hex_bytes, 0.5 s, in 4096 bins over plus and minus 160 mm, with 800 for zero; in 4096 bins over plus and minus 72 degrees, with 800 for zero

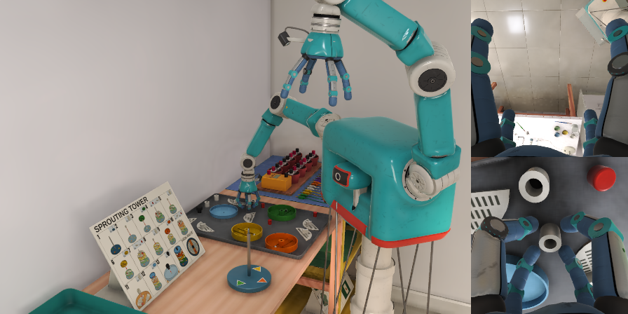R 40 894 2009, 0 100 0, 11 0 -99, 34, tips 0 -24 123, 24 0 123, 0 24 123, -24 0 123. L 167 200 1017, -9 100 -3, -28 0 96, 126, tips 0 73 123, 73 0 123, 0 -73 123, -73 0 123. Base. Camera 916, -1 31 95, 100 2 0

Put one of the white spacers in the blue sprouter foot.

7FF7FE80D800800800CE080082E7FC7C38007FE8007BC7FF83D8007FE800800800800800800000800800800800800800800800800800800800800800800
